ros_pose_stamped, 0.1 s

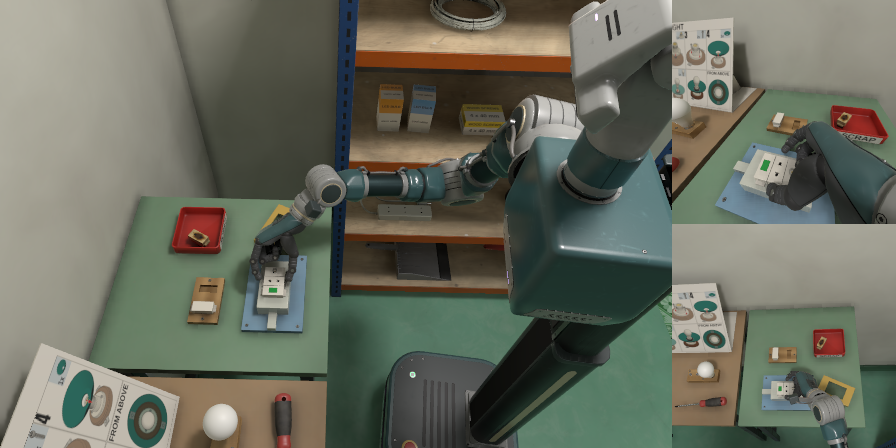R 513 -58 71, -6 62 -78, 100 9 0, 32, tips 16 15 124, 17 79 126, 6 44 64, -10 42 56, -22 41 51. Camera 332 456 992, 6 -58 -81, -99 -13 2
pose: {position: {x: 0.5130, y: -0.0582, z: 0.0707}, orientation: {x: -0.637, y: -0.697, z: -0.221, w: 0.245}}
gripper: {position: 0.0317}
thumb: {thumb_x: 0.0163, thumb_y: 0.0150, thumb_z: 0.1243}
index: {index_x: 0.0165, index_y: 0.0791, index_z: 0.1255}
middle: {middle_x: 0.0065, middle_y: 0.0443, middle_z: 0.0637}
ring: {ring_x: -0.0098, ring_y: 0.0421, ring_z: 0.0565}
little: {little_x: -0.0222, little_y: 0.0409, little_z: 0.0513}

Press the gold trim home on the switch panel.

pose: {position: {x: 0.5139, y: -0.0724, z: 0.0873}, orientation: {x: -0.649, y: -0.675, z: -0.240, w: 0.256}}
gripper: {position: 0.0511}
thumb: {thumb_x: 0.0152, thumb_y: 0.0003, thumb_z: 0.1243}
index: {index_x: 0.0155, index_y: 0.0954, index_z: 0.1256}
middle: {middle_x: 0.0065, middle_y: 0.0428, middle_z: 0.0709}
ring: {ring_x: -0.0098, ring_y: 0.0412, ring_z: 0.0609}
little: {little_x: -0.0212, little_y: 0.0395, little_z: 0.0558}
